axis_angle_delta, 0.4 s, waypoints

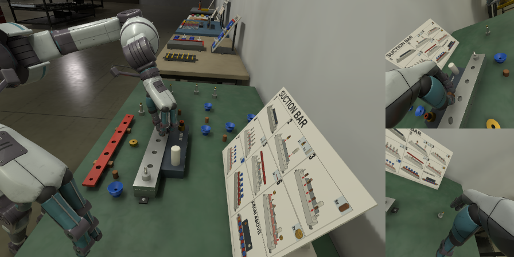R 809 -312 180, 0 0 -100, 100 -6 0, 119, tips 21 -14 152, 30 130 154, 6 130 155. L 789 113 92, 1 1 -100, -92 39 -1, 4, tips 22 -44 153, 34 -68 154, 9 -70 155. Base. Camera 1069 -444 497, -25 80 -54, 94 33 5

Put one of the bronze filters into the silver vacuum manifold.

right position: 0.0 0.0 0.0; thumb: 0.0 0.0 0.0; index: 0.0 0.0 0.0; middle: 0.0 0.0 0.0
left position: -1.2 -0.8 -1.1; rotation: -0.13 0.24 -0.96 2.1; gripper: 0.0; thumb: -0.1 -0.7 -0.2; index: -0.1 0.3 -0.1; middle: 0.0 0.5 -0.3
base: 0.0 0.0 0.0
